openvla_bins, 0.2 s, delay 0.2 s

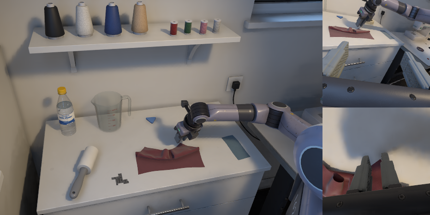R 80 127 1137, -27 52 81, 86 -25 44, 20. L 20 305 648, 31 -46 83, 95 10 -29, 94. Camera 772, 5 -83 -56

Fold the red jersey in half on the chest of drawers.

128 132 131 128 128 128 46 128 128 128 128 128 128 255
